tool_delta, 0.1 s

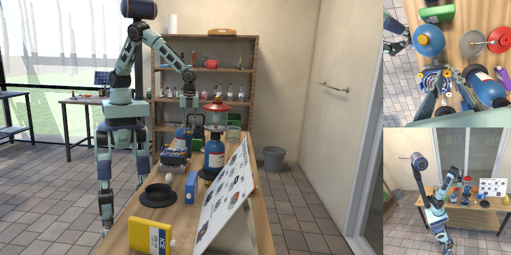R -5 381 1362, 0 100 0, 100 0 -1, 24. Base. Camera 573, 1 26 97, 100 -3 0

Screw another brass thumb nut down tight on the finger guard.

R480486537500499486494 B500500500
